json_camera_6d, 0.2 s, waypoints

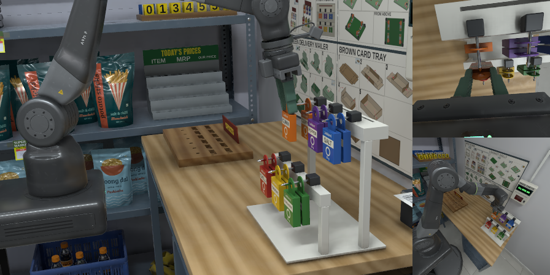R 184 -70 1124, 22 93 29, 19 25 -95, 31. Base. Camera 504, -6 -96 -27
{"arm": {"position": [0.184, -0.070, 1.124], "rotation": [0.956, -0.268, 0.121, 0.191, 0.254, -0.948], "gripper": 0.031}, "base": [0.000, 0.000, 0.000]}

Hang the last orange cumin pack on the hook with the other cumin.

{"arm": {"position": [0.211, -0.071, 1.130], "rotation": [0.952, -0.274, 0.134, 0.205, 0.246, -0.947], "gripper": 0.000}, "base": [0.000, 0.001, 0.000]}
